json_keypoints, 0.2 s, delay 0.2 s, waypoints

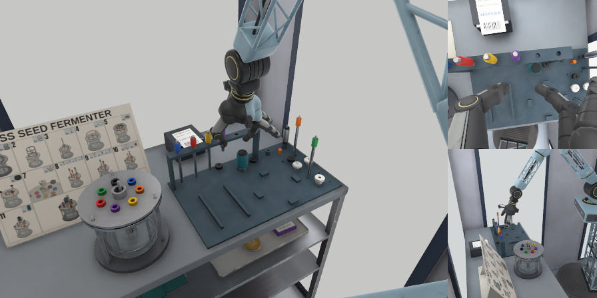R 763 132 178, 31 3 -95, 19 -98 3, 51, tips 0 -38 176, 30 125 157, 0 36 178, -30 125 157. Camera 2 285 690, 81 -12 -58, -16 -99 -1
{"arm": {"points": [726.0, 128.2, 291.9, 756.1, 166.4, 176.7, 769.4, 97.1, 178.8], "thumb": [0.0, -38.1, 175.8], "index": [30.3, 124.8, 156.8], "middle": [0.0, 35.8, 178.0], "ring": [-30.3, 124.7, 156.8]}}

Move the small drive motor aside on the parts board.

{"arm": {"points": [755.1, 94.8, 267.9, 781.6, 132.4, 151.6, 795.4, 63.1, 153.8], "thumb": [0.0, -38.0, 175.8], "index": [30.3, 124.4, 156.9], "middle": [0.0, 36.0, 177.9], "ring": [-30.3, 123.7, 157.9]}}
